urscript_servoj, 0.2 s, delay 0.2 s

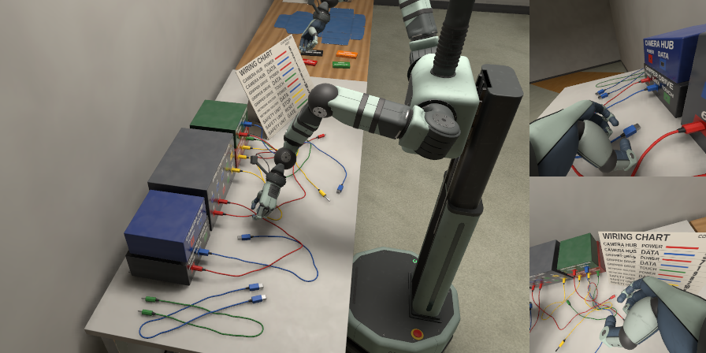R joints 161 25 -27 96 -35 -50 51, 479 -310 1156, -11 84 -53, 65 -34 -68, 15, tips 14 20 91, 14 59 91, 5 36 62, -8 34 56. L joints 105 -5 20 86 66 0 114, 550 275 870, 55 18 -82, 30 -96 -1, 15, tips 14 -20 91, 14 -58 91, 5 -37 63, -8 -34 56. Torso joints 762. Base. Camera 281 1235 1867, 18 -74 -65, -97 -22 -1
servoj([2.8163, 0.4319, -0.4676, 1.6842, -0.6169, -0.8742, 0.8924]) # right
rq_move(209) # right
set_thumb([0.014, 0.020, 0.091]) # right
set_index([0.014, 0.059, 0.091]) # right
set_middle([0.005, 0.036, 0.062]) # right
set_ring([-0.008, 0.034, 0.056]) # right
servoj([1.8274, -0.0864, 0.3526, 1.4929, 1.1556, -0.0058, 1.9965]) # left
rq_move(208) # left
set_thumb([0.014, -0.020, 0.091]) # left
set_index([0.014, -0.058, 0.091]) # left
set_middle([0.005, -0.037, 0.063]) # left
set_ring([-0.008, -0.034, 0.056]) # left
set_torso([0.762])
set_base([0.000, 0.000, 0.0000])

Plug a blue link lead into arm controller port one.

servoj([2.8155, 0.4312, -0.4660, 1.6836, -0.6165, -0.8740, 0.8935]) # right
rq_move(208) # right
set_thumb([0.014, 0.020, 0.090]) # right
servoj([1.7877, -0.0531, 0.3258, 1.4538, 1.1188, -0.0125, 1.9498]) # left
rq_move(223) # left
set_thumb([0.014, -0.025, 0.089]) # left
set_index([0.015, -0.054, 0.090]) # left
set_middle([0.005, -0.037, 0.062]) # left
set_ring([-0.008, -0.034, 0.055]) # left
set_base([0.000, 0.000, -0.0004])
